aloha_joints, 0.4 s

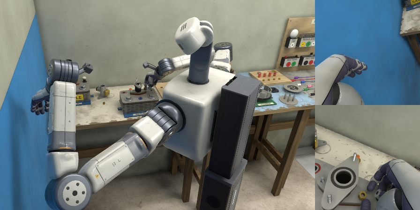R joints 92 74 -103 129 42 -70 112, 511 -306 99, 22 26 -94, 76 -64 0, 6, tips 18 32 106, 18 62 107, 6 43 73, -10 40 66, -22 40 59. L joints 25 82 27 126 93 -105 32, 366 389 339, 0 0 -100, -100 4 0, 96, tips 15 12 123, 21 -106 124, 4 -106 125, -13 -107 122, -28 -104 102. Torso joints 650. Base. Camera -361 863 879, 48 -71 -52, -82 -58 3
[0.430, 1.426, 0.465, 2.203, 1.625, -1.836, 0.563, 1.00, 0.015, 0.012, 0.123, 0.021, -0.106, 0.124, 0.004, -0.106, 0.125, -0.013, -0.107, 0.122, -0.028, -0.104, 0.102, 1.608, 1.294, -1.802, 2.244, 0.735, -1.230, 1.961, 0.07, 0.018, 0.032, 0.106, 0.018, 0.062, 0.107, 0.006, 0.043, 0.073, -0.010, 0.040, 0.066, -0.022, 0.040, 0.059, 0.650, 0.000, 0.000, 0.000]

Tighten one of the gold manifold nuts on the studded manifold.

[0.419, 1.399, 0.469, 2.201, 1.601, -1.846, 0.550, 1.00, 0.015, 0.012, 0.123, 0.021, -0.106, 0.124, 0.004, -0.106, 0.125, -0.013, -0.107, 0.122, -0.028, -0.104, 0.102, 1.602, 1.199, -1.807, 2.182, 0.735, -1.242, 1.996, 0.00, 0.018, 0.036, 0.104, 0.019, 0.058, 0.106, 0.006, 0.043, 0.072, -0.010, 0.040, 0.064, -0.021, 0.040, 0.058, 0.654, 0.000, 0.000, -0.001]
